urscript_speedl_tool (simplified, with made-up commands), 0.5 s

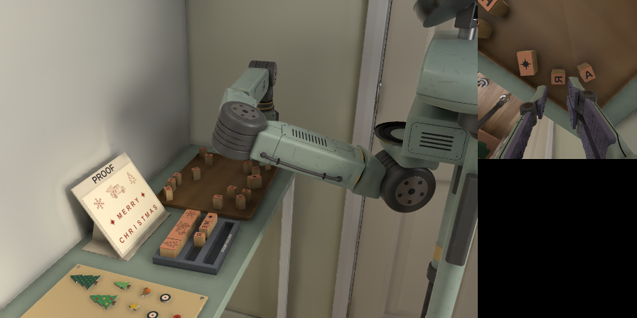R 65 560 1222, 0 100 0, -34 0 94, 28. Base. Camera 633, 0 42 91, 100 0 0

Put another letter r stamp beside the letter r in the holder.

speedl(in_tool([-0.002, 0.002, 0.012, 0.00, 0.00, 0.00]), a=5)
rq_move(195)
set_base([0.000, 0.000, 0.000])
